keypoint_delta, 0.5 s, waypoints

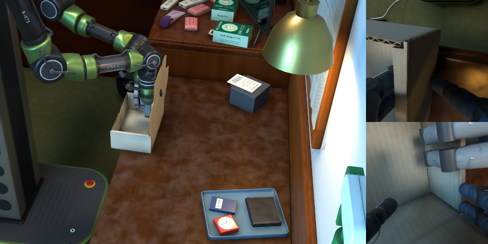R -57 1188 1633, 13 87 48, 18 -50 85, 71, tips 0 -44 145, 12 45 147, -12 45 146. L -105 1224 1691, 1 93 -36, 16 35 92, 9, tips 0 12 143, 12 -15 146, -12 -16 144. Base. Camera 1955, 3 61 79, 100 -4 0

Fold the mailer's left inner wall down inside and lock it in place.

R499511503498494500495517478t500500500i500480499m500481500 L494427507503502509502497493t500507501i500495500m500498501 B500500500
